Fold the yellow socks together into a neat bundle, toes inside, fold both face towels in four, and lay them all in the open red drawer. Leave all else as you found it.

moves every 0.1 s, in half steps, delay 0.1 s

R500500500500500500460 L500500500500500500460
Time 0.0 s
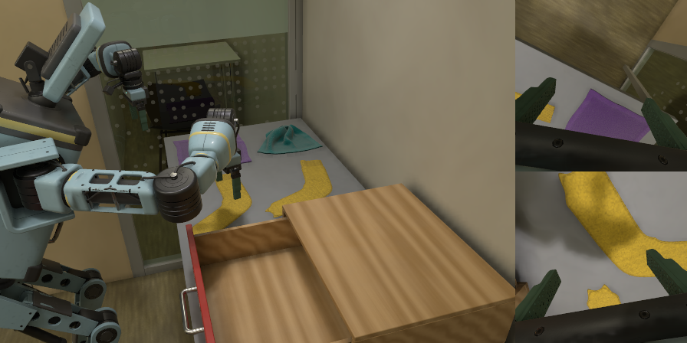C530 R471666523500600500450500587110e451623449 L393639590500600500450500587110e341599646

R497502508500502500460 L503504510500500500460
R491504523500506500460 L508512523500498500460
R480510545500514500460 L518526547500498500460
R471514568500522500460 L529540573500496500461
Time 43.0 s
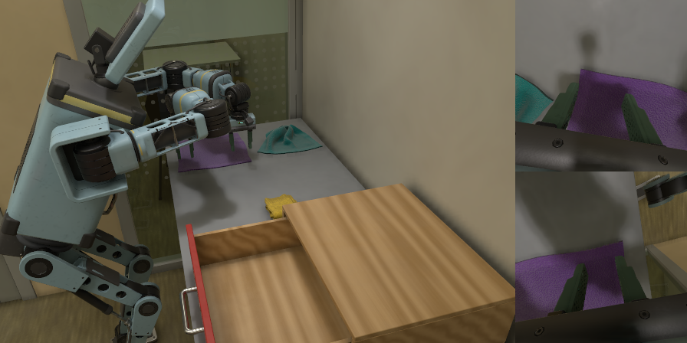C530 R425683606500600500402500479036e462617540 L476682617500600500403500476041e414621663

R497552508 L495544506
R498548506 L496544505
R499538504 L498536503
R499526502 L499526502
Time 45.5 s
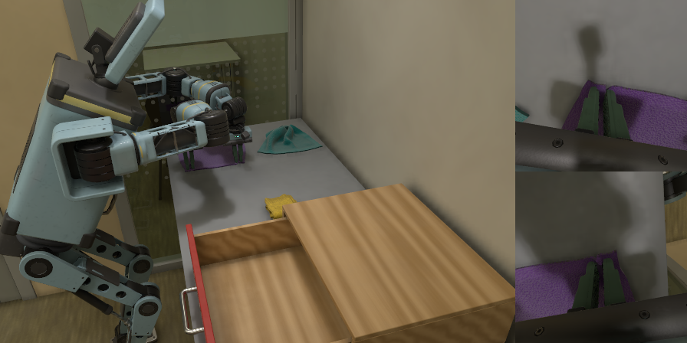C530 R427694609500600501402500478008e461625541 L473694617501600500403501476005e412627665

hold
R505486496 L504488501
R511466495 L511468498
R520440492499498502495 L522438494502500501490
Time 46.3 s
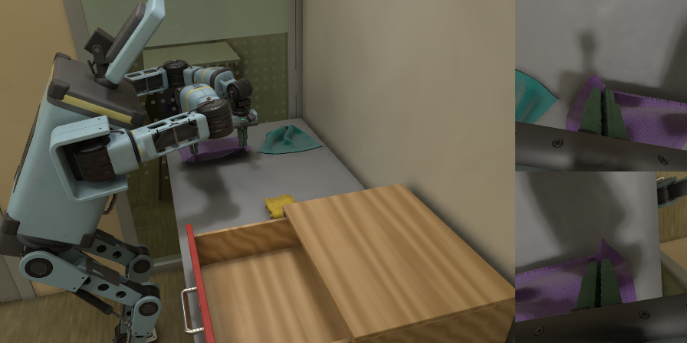C530 R435671605500600500403500475004e465612534 L480671616500600500404500473004e417616660

R539404477499482502500 L531402505500482500500
R541404471500476500500 L529404508500476500500
R542406469500474500500e509454460 L526406509500474500500
R546412467500468500500e508460461 L522412514500468500500
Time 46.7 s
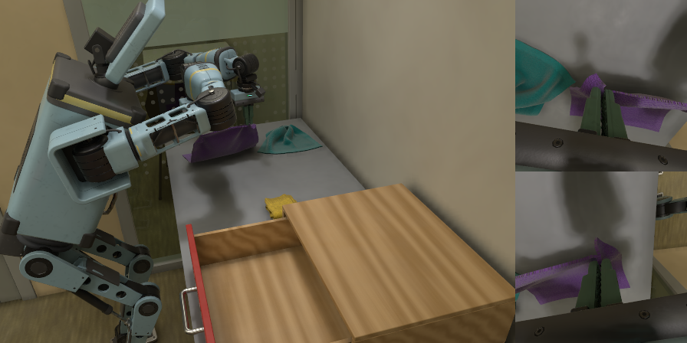C530 R444650599500600500409500459004e468602526 L486649617499600500409499458004e419606654

R551420463500460500500e509466457 L518420516502460501500
R562430456500450500500 L515430521502450501500
R571438453500442500500e509472450 L509438521501444498500
R574448455500436500500e505468449 L504448522501440498500
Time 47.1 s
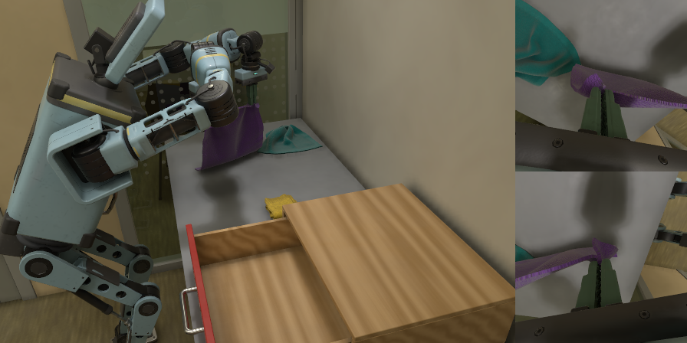C530 R458634590499600500429499429003e470596515 L489633621499600500430499428003e420598649

R577456459498434499500e500466453 L498456520500436500500
R581468463500432497500e501480464 L491468516500434500500
R584478469501432498500e504494474 L486476509502434501500
R584488477500430500500e502496484 L479488505502432501500
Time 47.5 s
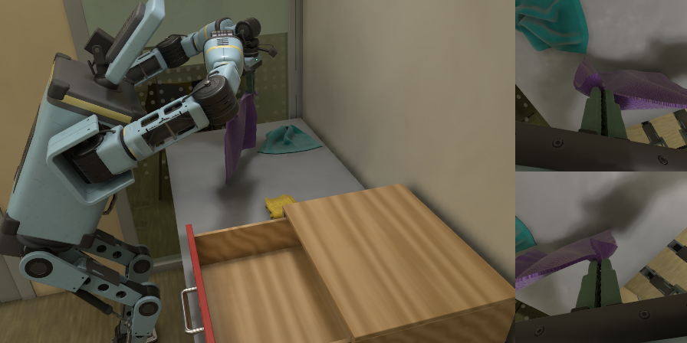C530 R475626582500600500472500404003e471592507 L487625624499600500472500404003e418594650

R585490482500430500500e499494494 L478490499500432500500e482484519
R580494491501432498500e500502507 L475494494500434500500
R573496498501436498500e498506516 L474494488500438500500
R554500500500452497500 L481498489500454500500
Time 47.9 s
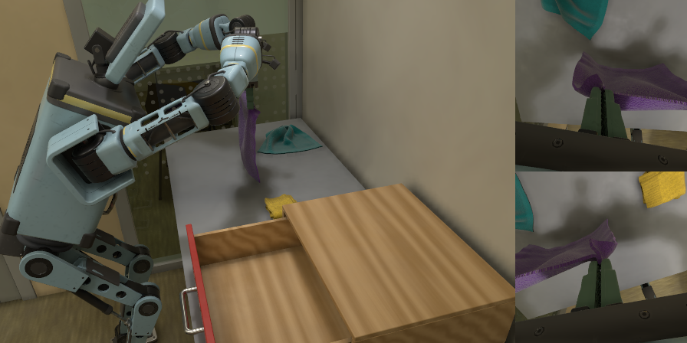C530 R492625579500600500522500402003e470592508 L482624623500600500521500402003e414591654

R534500500500468497500 L487500493500470500500
R517500500 L494500498500484500500
R506500499500496500500
hold
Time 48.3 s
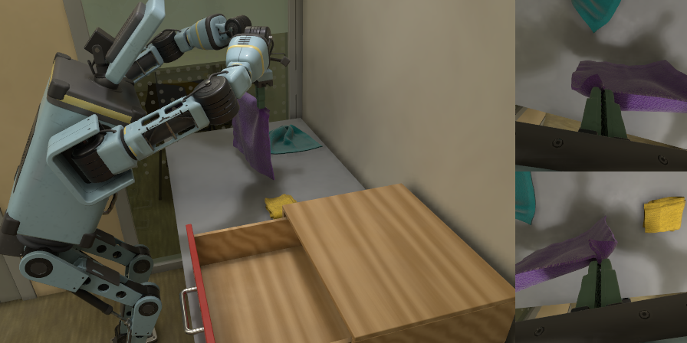C530 R497625579501600500536500407003e470592510 L481624622500600500535500406003e413590655

L500500500
hold
hold
hold
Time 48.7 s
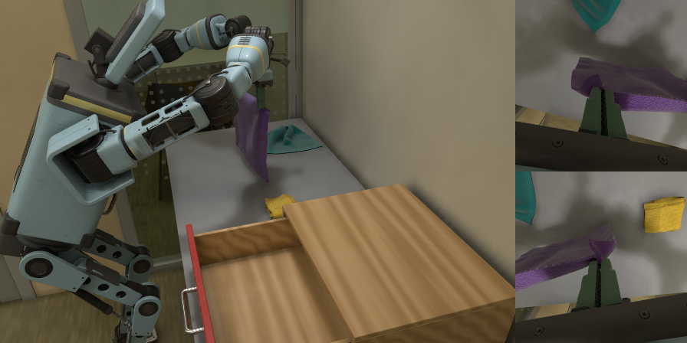C530 R497625579501600500536500407003e470592510 L481624622500600499535499406003e413590655

hold
hold
hold
hold
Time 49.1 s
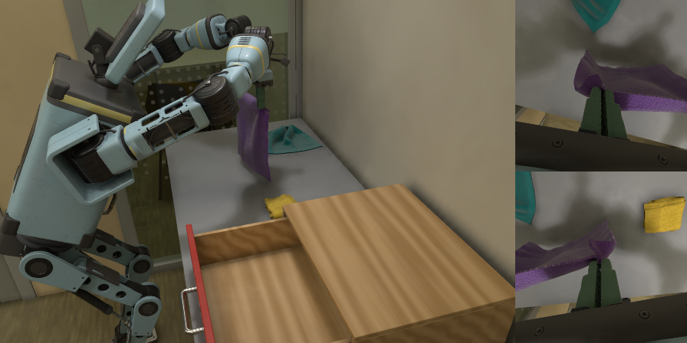C530 R497625579501600500536500407003e470592510 L481624622500600500535500406003e413590655

hold
hold
hold
R492506497 L492506497
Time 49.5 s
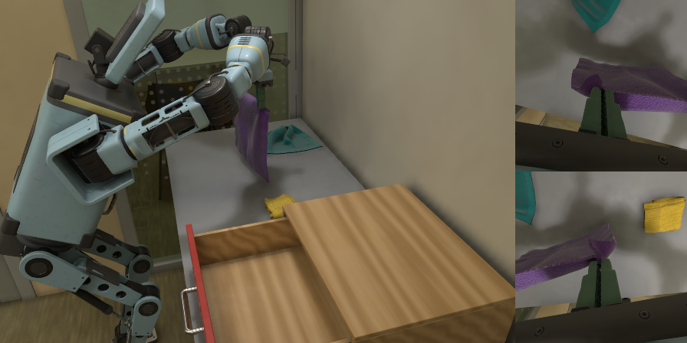C530 R497625579501600500536500407003e470592510 L481624622500600500535500406003e413590655

R481516492 L480516493
R468528487 L467528488
R454536482 L454536482
R445538477 L445538477500500503500
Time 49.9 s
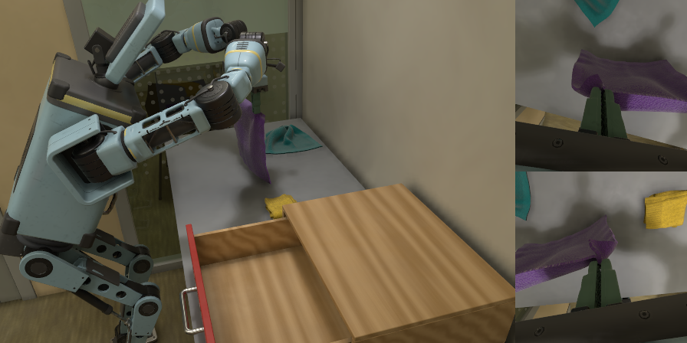C530 R491630577501600500536499407003e472595504 L474629620500600500535500406003e410592660

R440536477500500503500e509514460 L440534477
R436534476e505506462 L439532475
R434532475 L437532474
R437532474 L437534474
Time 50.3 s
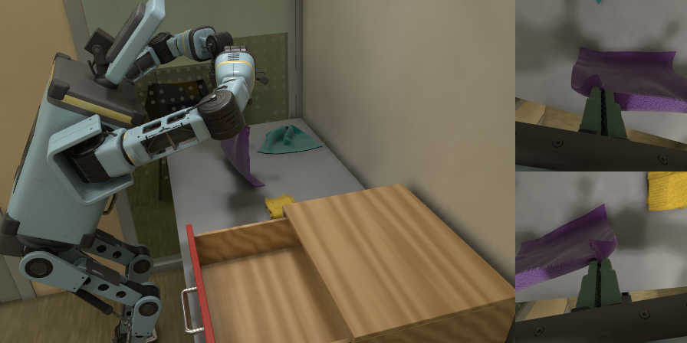C530 R477638571501600500535500406003e474598495 L461637614500600500535500406003e405595667

R439536475 L439536475
R442542478 L442542478e480506520
R445548480 L445546480
R448550480e503516485 L448546480
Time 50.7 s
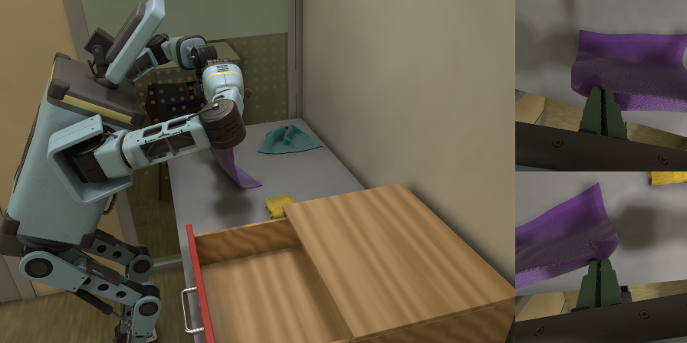C530 R464647567501600500535500407003e475602490 L448646610500600500535500406003e401597671

R446550478e502512487 L446550478
R446548478 L446550478
R448548480 L448548480
R450548481 L451546479
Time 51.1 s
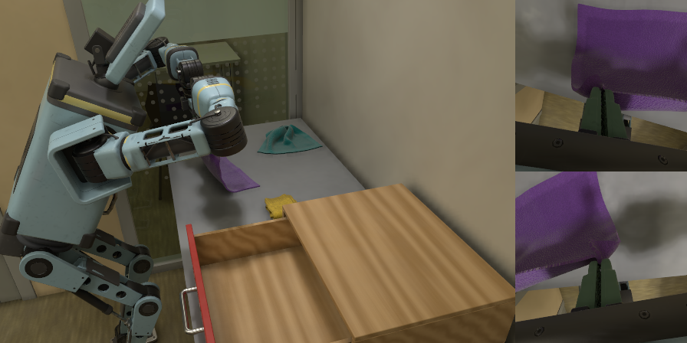C530 R454657563501600500535500407003e476604488 L437656606499600500535501406003e400600673

R454544482 L454544482
R466532485 L465534487
R477520491 L477520491
R488510496 L489510495
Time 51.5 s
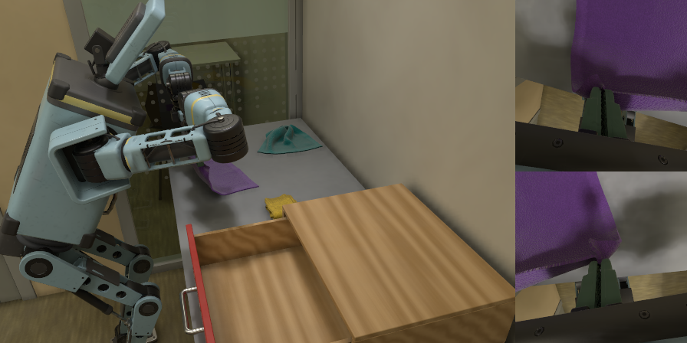C530 R445665559500600500535500406003e476609488 L428665602499600500535501406003e401604674

hold
hold
hold
hold
R509502504500498500500 L508502506
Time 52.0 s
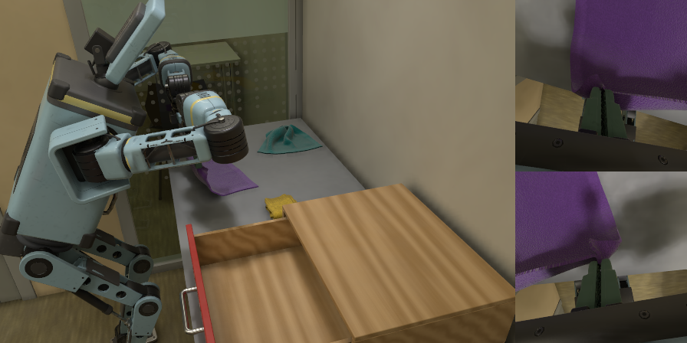C530 R445666559500600500535500406003e477609488 L428665602499600500535501406003e401604674

R521506512500496500500 L516504512498498499500
R536510521500496500500 L530510520498496499500
R549514528500494500500e501506508 L540514527501494498500
R555516533500492500500 L546516528501494498500
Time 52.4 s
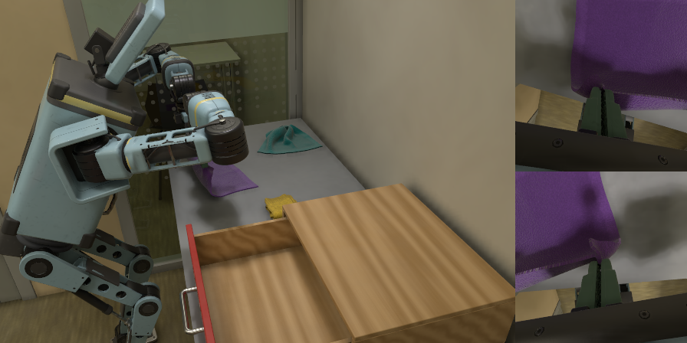C530 R452668563500600500538500408003e477611490 L434667606500600500537500407003e400607675

R557518534500494500500 L548518530500494500500e500510503
R555524533500494500500 L547524531500492500500e502510501
R554532532501494498500 L543530529501492498500e504514501
R550538529501494498500e503518510 L542538528501494498500e506520499
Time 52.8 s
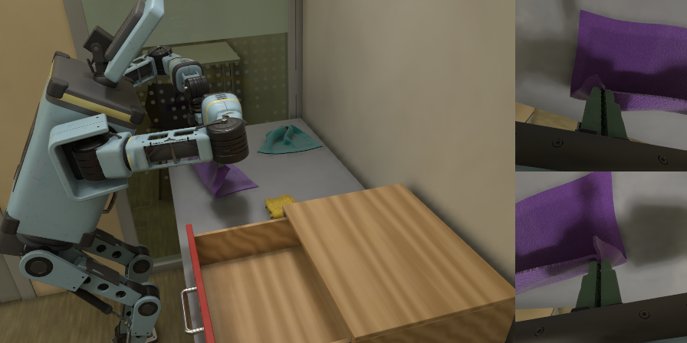C530 R464673570499600500543500410003e477614494 L444672612500600500542500409003e400610675

R550536529501494498500e500522527 L541536525501494498500
R548538530498494499500 L538538523
R541542525498496499500 L534542522500496500500
R535540520501496498500 L528542520500496500500
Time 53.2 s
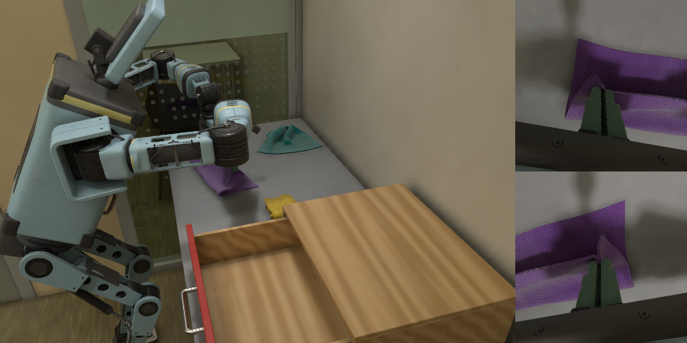C530 R474682576500600499546499411003e477619500 L453681617500600500545500411003e402614675

R530538517501496498500 L523540516501496498500
R524538515500496500500 L521538512501496498500
R521536512 L518534513
R516526509 L513526509500498500500
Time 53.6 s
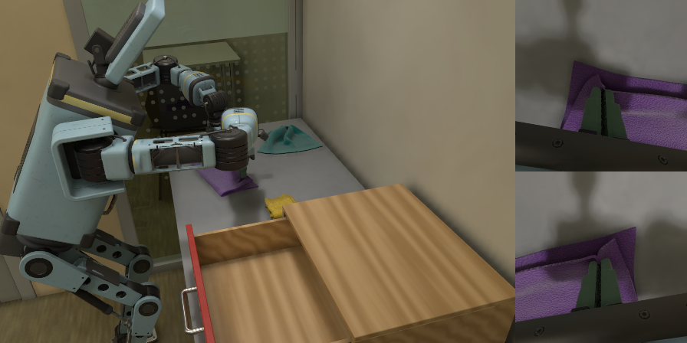C530 R480690580500600499549500413003e476625503 L458689620500600500547500412003e404619674

R511516505501498498500 L508516506
R506508502 L503506502
R502502501500500500500 L500502500
R500500500
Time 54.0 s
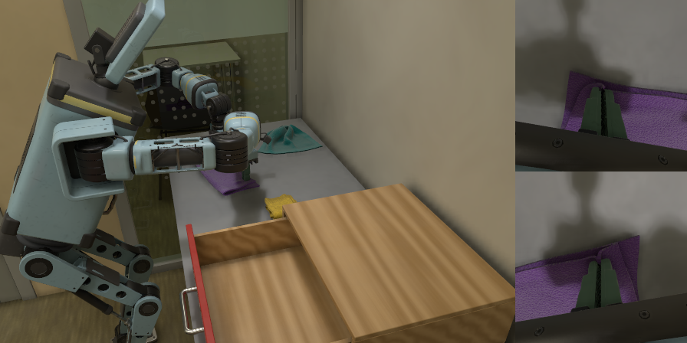C530 R481692581500600500549500413003e476626504 L459691621501600500548500412003e404620673

hold
hold
R501500498500500500540 L499500502500500500540
R502498497500500500540 L498498503500500500540
R504498495500500500535 L498498506500500500536
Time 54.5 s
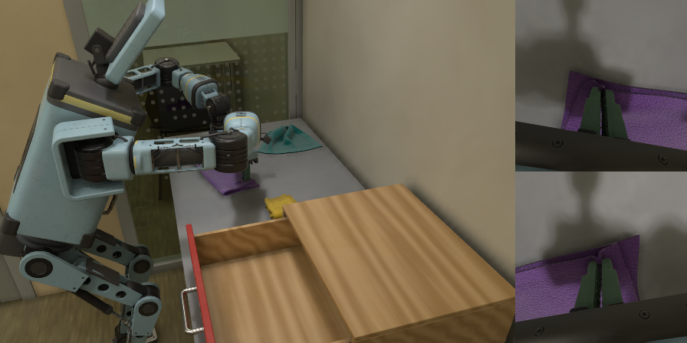C530 R481692580500600500549500413019e476626504 L459691621501600500548500412017e404620674

R504496495 L498496506
R503496492 L495496506
R504492491 L494492508
R505482489e502484494 L495482511
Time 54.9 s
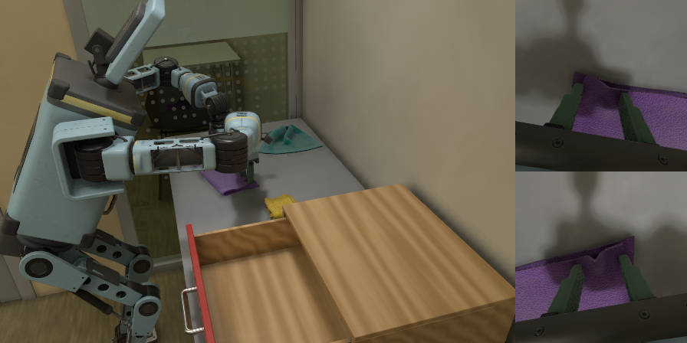C530 R482692579500600500549500413046e477625502 L458690622500600500548500412046e402619675

R504472491 L496470512
R496464495 L500456517
R482462504 L510448524
R454476526 L528452530
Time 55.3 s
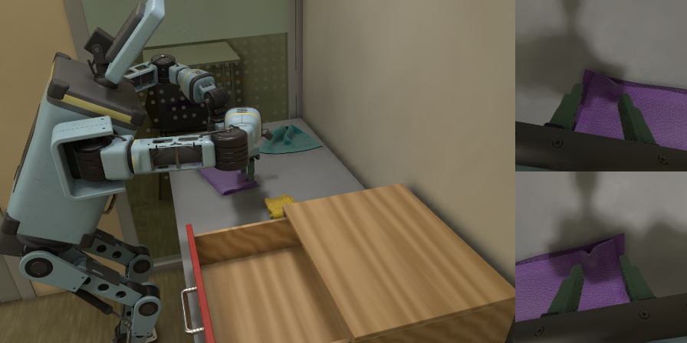C530 R482685577500600500549500413046e477621501 L457683626501600500547500412046e399615677

R427496546 L545460533499498502500
R415508557e489500559 L555466537
R416512555e486502564 L556470535
R434510543e487504552 L543478526
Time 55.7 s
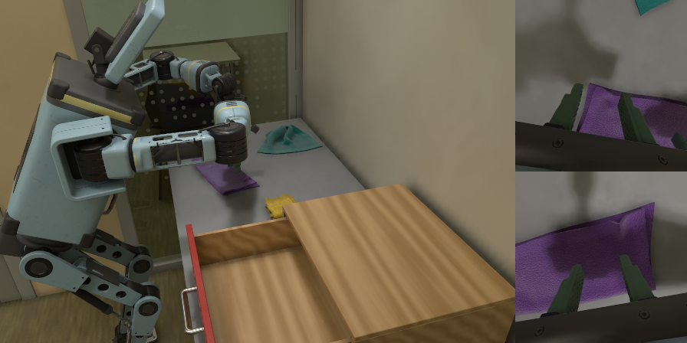C530 R466684587500600500549500413046e475621513 L467674633500600499548500412046e403613674

R457508528 L527486517
R481504513
L504498501
R500500500
